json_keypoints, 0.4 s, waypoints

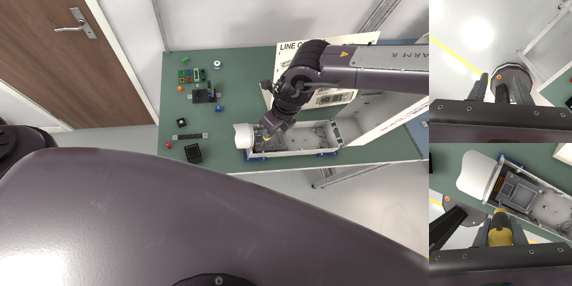R 443 -56 1048, -1 0 -100, 82 -57 -1, 31. L 108 539 1054, -1 0 -100, 87 -50 0, 44. Base. Head 20 66. Camera 109 23 1600, 38 14 -91, 34 -94 0
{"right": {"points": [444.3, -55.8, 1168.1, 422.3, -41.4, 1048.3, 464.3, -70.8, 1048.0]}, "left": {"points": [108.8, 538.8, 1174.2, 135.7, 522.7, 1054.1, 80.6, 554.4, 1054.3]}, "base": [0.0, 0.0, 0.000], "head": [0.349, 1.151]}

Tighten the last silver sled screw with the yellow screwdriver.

{"right": {"points": [441.3, -53.3, 1165.5, 440.5, -43.4, 1045.5, 441.3, -63.4, 1045.5]}, "left": {"points": [108.9, 539.0, 1174.2, 135.8, 522.9, 1054.1, 80.7, 554.6, 1054.3]}, "base": [0.1, -0.1, 0.000]}
